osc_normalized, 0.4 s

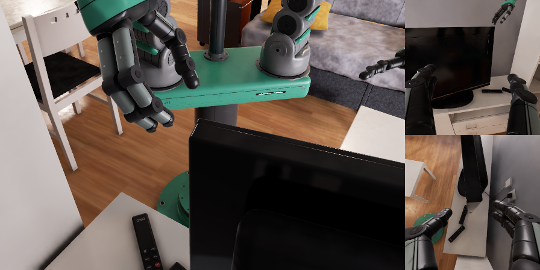R 698 -230 614, 37 43 -83, 84 -53 10, 74, tips 0 -46 145, 12 44 147, -12 44 147. L 526 248 468, 66 -75 -7, -75 -66 -10, 126, tips 0 75 145, 12 -74 147, -12 -74 147. Camera 1010 -260 832, -73 15 -67, 18 98 2

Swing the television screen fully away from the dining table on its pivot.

[0.003, -0.003, 0.002, 0.000, 0.000, 0.000, -0.17, 0.000, 0.000, 0.000, 0.000, 0.000, 0.000, 0.000, 0.000, 0.000, 0.000, 0.000, 0.000, 0.000, 0.000, 0.000, -1.00, 0.000, 0.000, 0.000, 0.000, 0.000, 0.000, 0.000, 0.000, 0.000]
